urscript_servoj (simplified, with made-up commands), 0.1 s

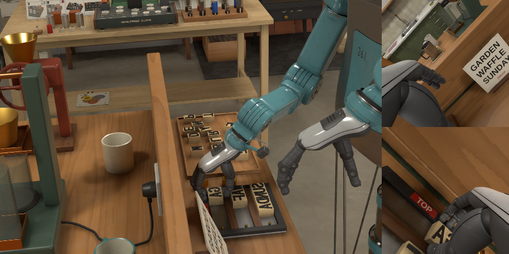R joints 21 12 -43 94 -9 -79 54, 464 -103 34, 0 -2 -100, 98 -18 0, 41, tips 15 20 124, 21 75 125, 4 75 126. L joints 52 84 -43 126 74 -65 28, 416 341 312, 0 0 -100, -97 26 0, 96, tips 15 12 123, 21 -106 124, 4 -106 125. Torso joints 445. Base. Camera 834 1122 853, -23 -87 -44, -96 28 -5
right: servoj([0.3699, 0.2056, -0.7577, 1.6474, -0.1562, -1.3709, 0.9508])
right: rq_move(147)
right: set_thumb([0.015, 0.020, 0.124])
right: set_index([0.021, 0.075, 0.125])
right: set_middle([0.004, 0.075, 0.126])
left: servoj([0.9108, 1.4607, -0.7484, 2.1933, 1.2925, -1.1285, 0.4881])
left: rq_move(0)
left: set_thumb([0.015, 0.012, 0.123])
left: set_index([0.021, -0.106, 0.124])
left: set_middle([0.004, -0.106, 0.125])
set_torso([0.445])
set_base([0.000, 0.000, 0.0000])

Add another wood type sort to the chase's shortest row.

right: servoj([0.3869, 0.2215, -0.7629, 1.7015, -0.1343, -1.4276, 0.9506])
right: rq_move(146)
right: set_thumb([0.016, 0.020, 0.124])
right: set_middle([0.004, 0.076, 0.126])
left: servoj([0.9100, 1.4608, -0.7490, 2.1935, 1.2916, -1.1276, 0.4885])
